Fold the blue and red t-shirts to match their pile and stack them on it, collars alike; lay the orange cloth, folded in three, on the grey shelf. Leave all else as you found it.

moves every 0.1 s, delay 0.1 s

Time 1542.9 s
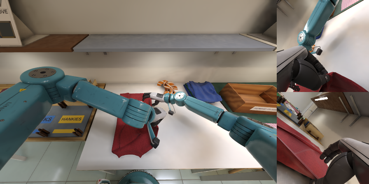C546 R515631349455587522422450539055t515512624i521582625m504582626e595581275 L520606295500600501423500436000t515457622i516443625m504446623e431547299 E500546

R493500513500499500500
R495500513500499500500
R497500514
R497500515
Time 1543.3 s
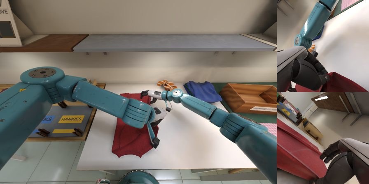C546 R513631355455587521422450538055t515512624i521582625m504582626e588582279 L520606295500600501423500436000t515457622i516443625m504446623e431547299 E500546

R497500514501499500500
R497500514501499499500
R497500514501499499500
R498500514502499499500
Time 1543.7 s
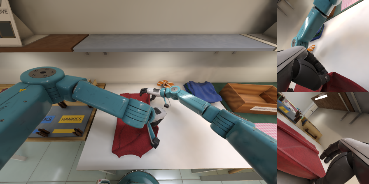C546 R512631361455587522421450536055t515512624i521582625m504582626e581581283 L520606295500600501423500436000t515457622i516443625m504446623e431547299 E500546

R499500512
R499500508
R499500504501500500500
hold
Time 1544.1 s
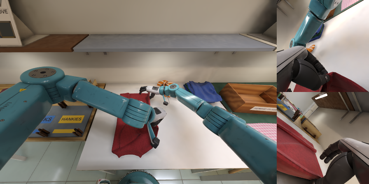C546 R511631365455586523421450534055t515512624i521582625m504582626e576580285 L520606295500600501423500436000t515457622i516443625m504446623e431547299 E500546

hold
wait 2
R500501500499500498500t500505500i500496500m500495500
R501501500499500497500t500506500i500495500
R501501500499500497500i500495500m500494500
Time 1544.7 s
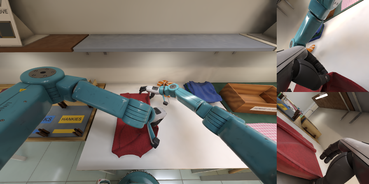C546 R511632365457587522420451534051t515514624i521580625m504580626e576580285 L520606295500600501423500436000t515457622i516443625m504446623e431547299 E500546

R501501500499500497500t500504500i500495500m500494500
R501501499498499496500t500504500i500495500m500494500
R501501499498499496500i500495500m500494500
R501501500499500497500t500504500i500495500m500494500
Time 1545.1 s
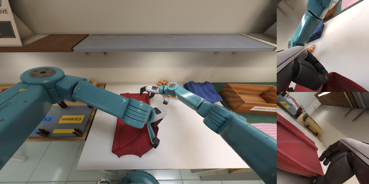C546 R512632365461590520417456535039t515519624i521574625m504573626e576578286 L520606295500600501423500436000t515457622i516443625m504446623e431547299 E500546

R501501500499500497500t500504500i500495500m500494500
R502501499498499497500t500504500i500495500m500494500
R502501499498499496500t500504500i500495500m500494500
R501501500499500496500t500504500i500495500m500494500
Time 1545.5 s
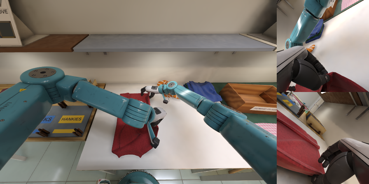C546 R513633364465592518415461535028t516523624i521568625m504566626e576576287 L520606295500600501423500436000t515457622i516443625m504446623e431547299 E500546

R501501500499500497500t500504500i500495500m500494500
R502501499499499497500t500505500i500495500m500494500
R501500499499499497500t499505500i500495500m500494500e501492504
R501500499498500497500t499505500i500494500m500494500e501492504
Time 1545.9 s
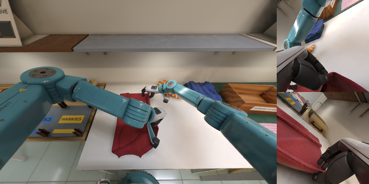C546 R514633364470594516413466535017t516528624i521562626m504558626e576574288 L520606295500600501423500436000t515457622i516443625m504446623e431547299 E500546

R502500499498500496500t500505500i500494500m500494499
R502501499499499496500t500505500i500494500m500494499
R502500500499499497500t500505500i500494500m500494500
R502501499499500497500t500505500i500494500m500495500
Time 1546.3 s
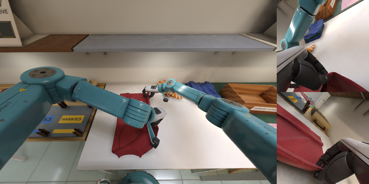C546 R515633364475596514411471535004t515534625i521555626m504551625e576572290 L520606295500600501423500436000t515457622i516443625m504446623e431547299 E500546

R501500499499500497500t500505500i500494499m500496500
R501500500498500497500t500506500i500494499
R500499501498499496500t500507499
Rt500508497i499494498m501496498
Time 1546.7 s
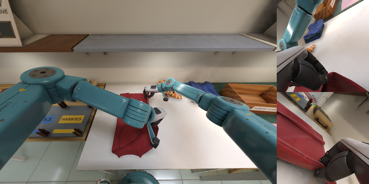C546 R515634363479597512410476536000t515536626i522551626m504549626e576570291 L520606295500600501423500436000t515457622i516443625m504446623e431547299 E500546

Rt502521493i498487495m501492496
Rt503532486i497480491m501489494
Rt504536484i497478489m501488493
hold
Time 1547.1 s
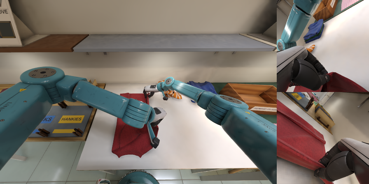C546 R515633363481597511409478535000t516537625i521549625m506548626e575570291 L520606295500600501423500436000t515457622i516443625m504446623e431547299 E500546

hold
hold
Rt504535483
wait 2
R503497500500500499500 L496498500500501500500
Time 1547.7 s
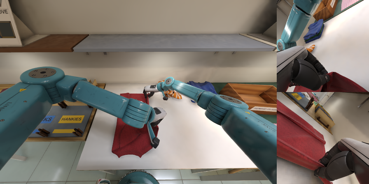C546 R515633363481597511409478535000t516537625i522549625m505547626e575570291 L520606295500600501423500436000t515457622i516443625m504446623e431547299 E500546

R505493500500500498500 L491497500500502500500
R501491500500501496500 L484496500499502500500
R495492500500501495500 L480497499499503500500
R492493500500500495500 L477498500500503500500
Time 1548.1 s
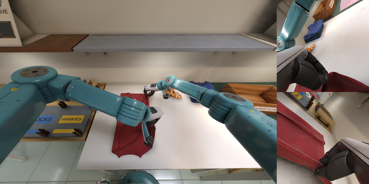C546 R516630364486598511408482536000t516537625i522549625m505547626e577567292 L514604295500600500421500439000t515457622i516443625m504446623e423546298 E500546

R490494499500500495500 L477500500e475493495
R490495499501500495500 L477503500500502500500e475496493
R491497499501500495500 L478505500500502500500e475500492
R491497499500500496500 L478509500500502500500
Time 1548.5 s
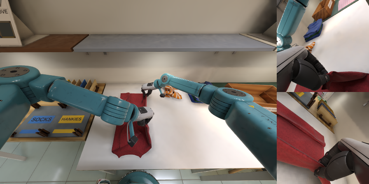C546 R512628363493599512407489536000t516537625i522549625m505547626e575563294 L504605295500600501419501441000t515457622i516443625m504446623e413545296 E500546

R491498499500501496500 L479511500
R491499500501501496500 L480512500500502500500
R491500500501500496500 L481512499
R492501499501500497500 L482513500499502500500
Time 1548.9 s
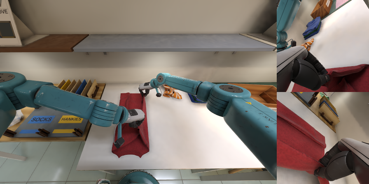C546 R508628363499599513407494536000t516537625i522549625m505547626e572560295 L495610295500600501417501443000t515457622i516443625m504446623e403547291 E500546

R493501500501501497500 L482515501
R493503499501501497500 L483516501500502501500
R492503500501501497500 L483516500
R493503500501501497500 L484517500500502500500
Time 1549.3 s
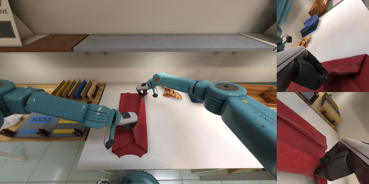C546 R505629363503599514407498538000t516537625i522549625m505547626e569559296 L488617295500600500416500446000t515457622i516443625m504446623e396550287 E500546

R493503500500501497500 L485517501500503500500e487503490
R493504499500500496500 L485518501500503500500e489502491
R494505499501500496500 L486518501500503500500e490504491
R494506499501501497500 L486519500500503500500e491505492
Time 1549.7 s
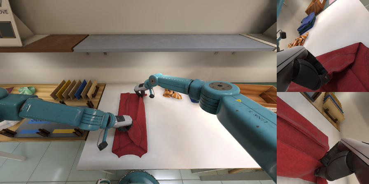C546 R502631363509599515408502538000t515537625i522549625m505547626e564559297 L481625296500600500414500449000t515457622i516443625m504446623e391552282 E500546

R494507500501501497500 L488519500500503500500
R495507500 L491515500500503500500
R497504500500501498500 L494510501
R499502499 L497505500500501500500
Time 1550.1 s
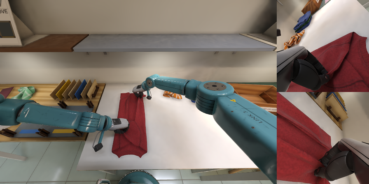C546 R501633363512598515408505540000t515537625i522549625m505547626e561559297 L477631296500600500412500453000t515457622i516443625m504446623e389553280 E500546

L499502500
hold
hold
R501500501501503503500t504534484m501490494e505496501 L499499502500500501500
R501499501502506505500t502522490i498489495m500499497 L498498503t502487494i504513495m501500499
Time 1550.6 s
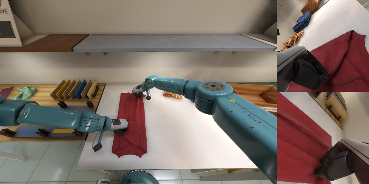C546 R501633362512598515409505540000t515537625i522549625m505547625e562558297 L477632296500600500412500453000t515457622i516443625m504446623e389553280 E500546

R501498503503508506500t500499498i500511501m500518502 L497498502499501502500t501506500i504497499m500491501
R500498505503508506500t500483499i500524500m500523501 L496499500t500520502i503486500m500486501
R500499507502508507500t500478500i500523500m501524500 L495499499499501502500t498523503i501483501m500483502
R501499508502508506500i499518499m501513499 L494499498499501502500t499519502m500487501
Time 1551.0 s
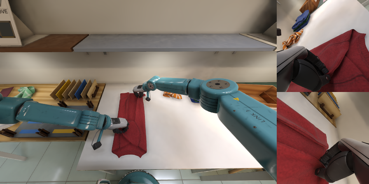C546 R501632364506598518414495550016t515532624i522563626m503563626e565557297 L475631296498600499411498454015t516466623i520436624m504436624e389551281 E500546

R501499510503508506500t500491500m501509499 L494499498499501502500t499508501i501495501m500493501
R500499511503507506500t500498500i500503500m500504500 L494500499499501501500t500502500m500498500
R499500512503507506500 L493500499499501501500
R497498513504508506500 L493500499499501502500
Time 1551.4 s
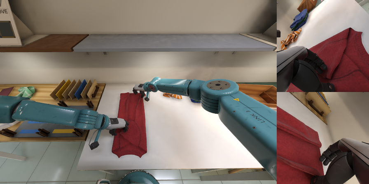C546 R501632369499598522421486559042t515518624i521575625m504575625e565558297 L472631296495600498411495456037t515479624i521427626m504427625e388549280 E500546

R495498513504508505500 L493499498499502502500
R494498513504508505500 L492499498499502502500
R492499512504508506500 L492499499
R491499512504508505500 L492500499499501502500
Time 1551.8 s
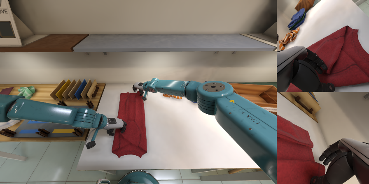C546 R498631374494596528430476567042t515518624i521575626m504575625e561561296 L469630295493600497410492458037t515479624i521428626m504427625e386547279 E500546

R489498511504507505500 L493499500499501502500
R489498510504507504500 L494499500499501502500
R488499508502506503500 L494500500499501502500
R488500506501505501500 L494500500499501502500
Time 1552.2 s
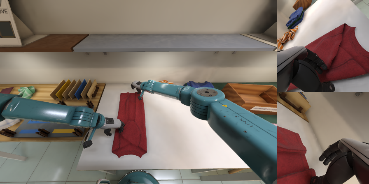C546 R494630379491594533439468573042t515518624i521575626m504575625e555566294 L466630295490599496409489459037t515479624i521428626m504427625e386544279 E500546

R487499503500503501500 L494499500
R487499501 L495499500499501502500
R488498501 L495498500499502502500e498498498
R489497500500499500500 L495497500e497500496
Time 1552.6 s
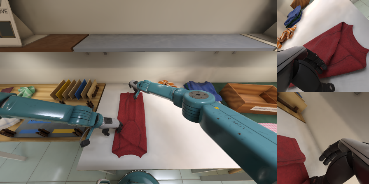C546 R488630380491594533443468575042t515518624i521575626m504575625e548567294 L464630295487599495409486461037t515479624i521428626m504427625e385543278 E500546

R492498500 L496498500500500501500e497500497
R497499500
hold
hold
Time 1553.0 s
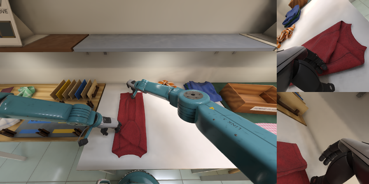C546 R486629380490594533442468575042t515518624i521575626m504575625e546566293 L462629295486599495409485461037t515479624i521428626m504427625e384543277 E500546

R501496501498501500500t500504500i500497500m500498500 L500494500501500497500t500497500i500503500m500502500
R503492502496501499500t500506500i500495500m500495500e500497500 L498487501502500494500t500496499i500504499m500501500
R506487503494502498500t500505500i500495500 L497479505504499491500t501490498i499507498m500502499
R510486503492502498500t500504500m500499500 L498476511505498490500t500499500i500502500m501500500
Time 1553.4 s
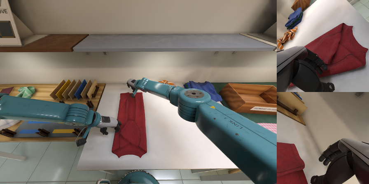C546 R487627381491595529443471577035t515522624i521572626m504572625e546565294 L462625295492600497408491461032t515476624i521431625m504428625e380541273 E500546

R514488503492503499500t501511498i500493498m500497499 L500479523503494493500t500495500i500503500m500502500
R518493502492504499500t499500500i500499500m500499500 L502484534501490497500t499504501i500497501m500501501
R519496502493505499500t500498500i500501500 L504489540500488500500
R517498501494505500500 L505492542500487500500
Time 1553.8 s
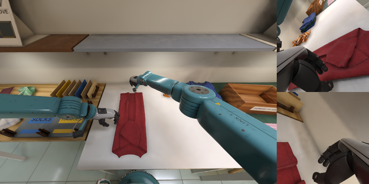C546 R493623381494598519446481582026t515528624i521567625m504570625e549561296 L463617307500600500413501451028t515474624i521432625m504430625e380539273 E500546

R515498500495505500500 L506494542500487500500e516496518
R514498500496504500500 L506496542500487500500
R514499501496504500500 L507496543501487500500
R514499501496504500500 L507497542501487500500
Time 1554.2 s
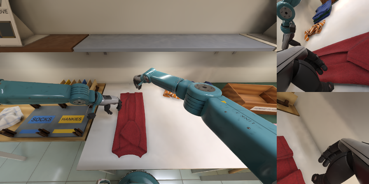C546 R500622381495599512452487587031t515524624i521570625m504570625e553560296 L465615325500600500424500435031t515476624i521430625m504430625e388538281 E500546

R514499500497504499500 L507498542500487500500
R513500500497504499500 L508500542500487500500e524501518
R512501500497504499500 L510502541501488500500e526502518
R512501500497505500500 L511504541501488500500e529505518
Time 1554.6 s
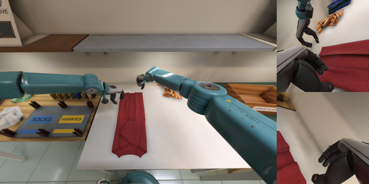C546 R505622381497600507457492590031t515524624i521570625m504570625e556559297 L469614343500600499438500422031t515476624i521430625m504430625e398539289 E500546

R512503499497505499500 L512507541501488500500
R511503499497504499500 L513509540501489500500
R510504499497504499500 L513512539501489501500
R509505499498504499500 L514514538501489501500
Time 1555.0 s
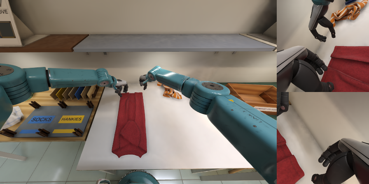C546 R510623381498600503463496593031t515524624i521570625m504570625e558559297 L474617360500600499452500412031t515476624i521430625m504430625e413544296 E500546

R509506499498503499500 L515516537501490500500
R508506499498503499500 L514517535501491500500
R505504499499503499500 L511514528501492500500
R503503499 L508510519501494500500
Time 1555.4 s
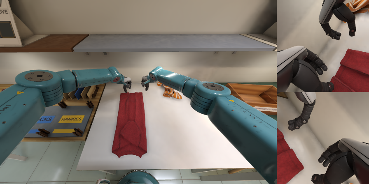C546 R514625380499600500468500595031t515524624i521570625m504570625e558560297 L480624376500600499465499406031t515476624i521430625m504430625e432552299 E500546

R502501499500501500500 L504506510
hold
hold
hold
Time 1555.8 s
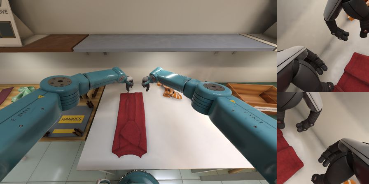C546 R515626380500600500470500595031t515524624i521570625m504570625e559560297 L482626379501600500469500405031t515476624i521430625m504430625e437555299 E500546

hold
B499501500
B494508500
L500500500 B486519500
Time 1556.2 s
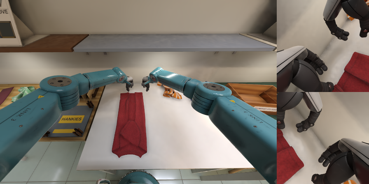C546 R514626380499600500470500595031t515524624i521570625m504570625e558560296 L482626379500600500469500405031t515476624i521430625m504430625e436555298 E500546

B479527501
B478528501
B483521500
hold
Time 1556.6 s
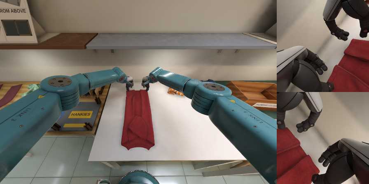C546 R515626380500600500470500595031t515524624i521570625m504570625e560560297 L482626380501600500469501405031t515476624i521430625m504430625e437555299 E500546

R502502502
hold
hold
hold
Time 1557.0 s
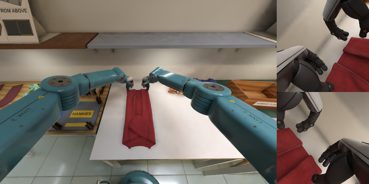C546 R515626380500600500470500595031t515524624i521570625m504570625e559560297 L482626379500600500469500405031t515476624i521430625m504430625e437555299 E500546

hold
hold
R499503500 L500503500
R498507500 L500507500
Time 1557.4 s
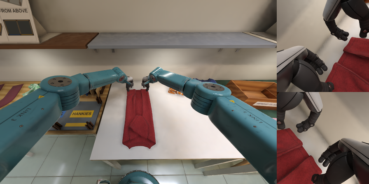C546 R514626380500600500470500595031t515524624i521570625m504570625e558560297 L482626379500600500469500405031t515476624i521430625m504430625e437555299 E500546

R498511500 L501511500
R499513501 L501513500
R499514501 L500515500
R499514500 L500514501
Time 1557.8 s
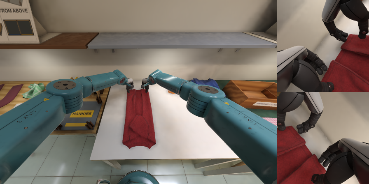C546 R514632380500600500470500595031t515524624i521570625m504570625e554563295 L482632379500600500469500405031t515476624i521430625m504430625e440559298 E500546

R500511500 L500511501
R501508500 L500507500
hold
R500502500 L500502500
